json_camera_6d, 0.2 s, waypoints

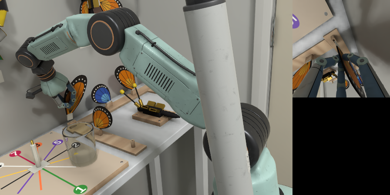R -288 23 1109, 27 65 71, 4 -75 66, 0, tips 0 -6 145, 9 6 146, -5 3 145. Base. Camera 1445, -9 -92 -38
{"arm": {"position": [-0.288, 0.023, 1.109], "rotation": [-0.962, 0.151, 0.229, 0.041, -0.747, 0.664], "gripper": 0.000, "thumb": [0.000, -0.006, 0.145], "index": [0.009, 0.006, 0.146], "middle": [-0.005, 0.003, 0.145]}, "base": [0.000, 0.000, 0.000]}

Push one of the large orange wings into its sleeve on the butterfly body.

{"arm": {"position": [-0.288, 0.016, 1.106], "rotation": [-0.964, 0.146, 0.222, 0.041, -0.745, 0.665], "gripper": 0.011, "thumb": [0.000, 0.009, 0.136], "index": [-0.012, -0.008, 0.130], "middle": [0.015, -0.008, 0.129]}, "base": [-0.001, 0.000, 0.000]}
